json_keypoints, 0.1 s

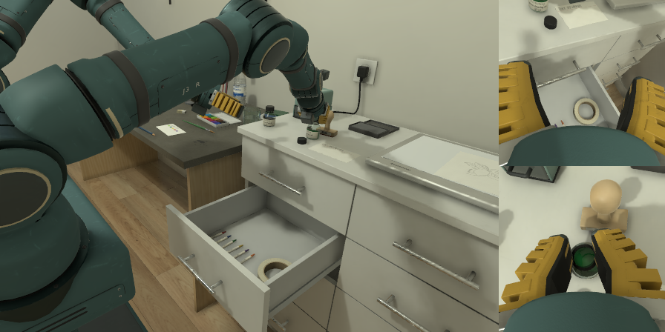R 838 5 405, 70 30 -64, 40 -92 0, 18. L 586 68 457, 70 -56 -44, -56 -82 15, 73. Camera 58 -566 692, 61 67 -44, 75 -66 3
{"right": {"points": [753.4, -31.8, 482.4, 830.1, 22.0, 405.1, 845.1, -12.6, 405.1]}, "left": {"points": [501.8, 135.3, 509.2, 560.4, 30.2, 463.5, 612.2, 106.0, 450.0]}}

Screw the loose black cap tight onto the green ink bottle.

{"right": {"points": [746.2, -33.5, 498.3, 824.4, 16.4, 421.0, 835.4, -8.1, 420.9]}, "left": {"points": [508.4, 127.2, 483.0, 566.8, 19.1, 445.2, 621.8, 91.9, 433.9]}}
